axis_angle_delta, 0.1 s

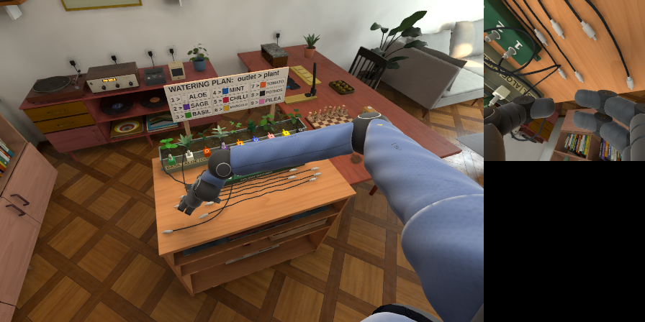R 682 120 164, 52 34 -79, -80 51 -31, 22, tips 0 -23 159, 15 22 160, -15 22 160. Base. Camera 137 -16 920, 68 -10 -73, -14 -99 0

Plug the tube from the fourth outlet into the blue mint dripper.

position: -2.9 4.6 -1.2; rotation: -0.71 0.53 0.46 10.8; thumb: 0.0 0.0 0.0; index: 0.0 0.0 0.0; middle: 0.0 0.0 0.0
base: 0.0 0.0 0.0
